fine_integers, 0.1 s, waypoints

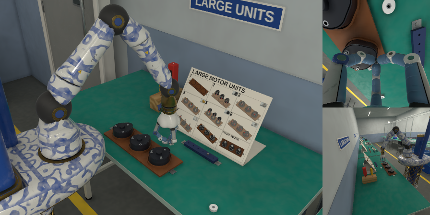R 455 -131 79, 0 0 -100, 63 -78 0, 7, tips 0 -11 132, 10 6 132, -10 6 132. Base. Camera -292 -869 871, 59 62 -51, 73 -69 1
45475,-13108,7928,-29576,-10496,-61,711,0,-1128,13223,1015,573,13204,-1017,584,13184,0,0,0

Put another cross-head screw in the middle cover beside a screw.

40550,-6996,7612,-29855,-9593,114,587,0,-1170,13219,935,568,13202,-945,575,13189,37,20,-3
